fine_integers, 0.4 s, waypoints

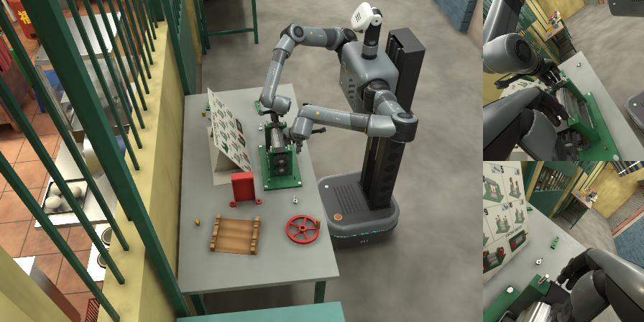R 478 32 195, 2 -1 -100, -8 -100 1, 33, tips 17 23 123, 26 73 125, 6 73 125, -13 42 57. L 442 271 263, 0 -1 -100, -17 99 -1, 46, tips 17 -16 124, 26 -78 125, 6 -78 125, -13 -40 67. Base. Camera 737 1512 1547, -4 -68 -73, -99 15 -9
47842,3194,19485,31293,-1220,265,3288,1657,2329,12297,2587,7266,12476,560,7269,12472,-1346,4181,5670,44176,27129,26278,2649,-31268,134,4575,1689,-1562,12367,2636,-7791,12476,560,-7785,12504,-1312,-4038,6660,0,0,0

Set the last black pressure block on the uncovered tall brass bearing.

47804,3208,19420,31268,-1204,239,5035,1662,1085,12349,2677,7714,12472,560,7715,12465,-1333,4013,6537,44190,27126,26290,2649,-31267,132,4592,1703,-1473,12344,2676,-7850,12474,560,-7851,12498,-1328,-4030,6586,-2,0,3
